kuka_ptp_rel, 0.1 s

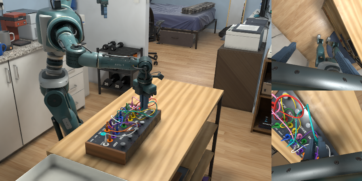R joints 24 85 -28 73 92 -85 -43, 370 -613 994, 2 10 -100, 46 -89 -8, 11. L joints -21 126 52 116 -49 96 -129, 331 252 1266, 0 0 -100, 0 -100 0, 110. Torso joints 480. Base. Camera 17 -1799 1621, 23 88 -41, 97 -25 1

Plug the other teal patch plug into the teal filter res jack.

R: PTP_REL {A1 -0.60, A2 6.81, A3 -5.63, A4 5.57, A5 7.37, A6 9.53, A7 5.40}
R: GRIP(0.1)
